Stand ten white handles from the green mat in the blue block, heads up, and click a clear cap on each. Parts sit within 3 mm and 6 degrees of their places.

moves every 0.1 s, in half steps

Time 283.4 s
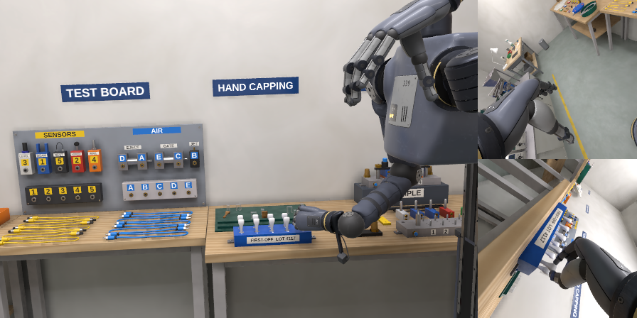C510 R548608586499512599400499499006t515531624i516560625m506545563r490543556l478542551e631573586 L554505408500600500600500504096t515512623i521394624m504394625r487393622l472396602e647481375

Rt502509498i500492498
Rt501504499i500497499
Rt500499500i500501500
Rt500498500i501502500
Rt500497500i500503500
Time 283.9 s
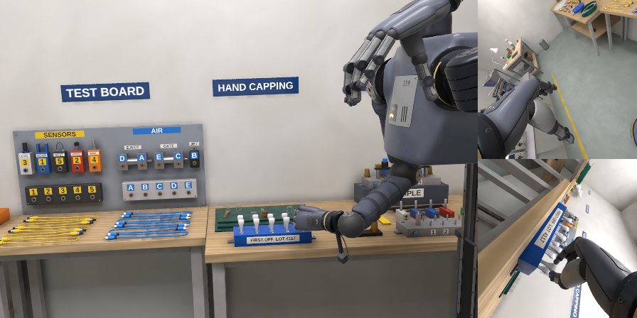C510 R548608586499513599400499499008t515530624i516562626m506545563r490543556l478542551e631573586 L554505408500600500600500504096t515512623i521394624m504394625r487393622l472396602e647481375

Rt500496500i500504500
Ri500504500m500500501r500499501l500500501
Rt500498500i500504500m500499505r500498504l500498504
Ri499502500m500499506r500499503l500499503
Rm500500506r500499507l501498505
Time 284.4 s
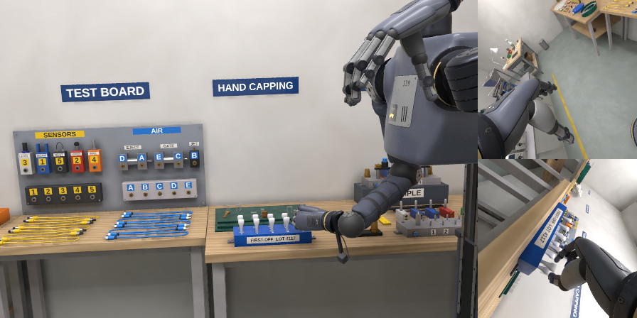C510 R548608586499513599400499499014t515526624i516567626m506544567r490541559l478540554e631573586 L554505408500600500600500504096t515512623i521394624m504394625r487393622l472396602e647481375

Rm500501504l501500503
Rm500501503r500500504l500500503
Rm500500502r500500502l500500502
Rm500500502r500500502
Rm500500502
